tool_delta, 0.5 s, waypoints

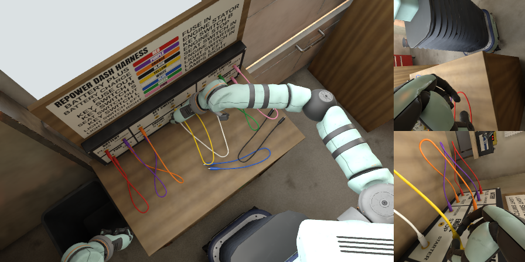R -66 953 368, -28 87 42, -82 1 -57, 1, tips 15 28 91, 17 47 92, 6 38 53. L -237 931 3, -38 80 47, -91 -42 -2, 10, tips 14 -23 90, 14 -56 91, 5 -36 63. Base. Camera 1075, 0 95 31, 100 0 0

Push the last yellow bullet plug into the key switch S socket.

R493500504500500500499t501508496i501491494m500500500 L500500500500501500500t500500500i500500500m499500499 B500500500
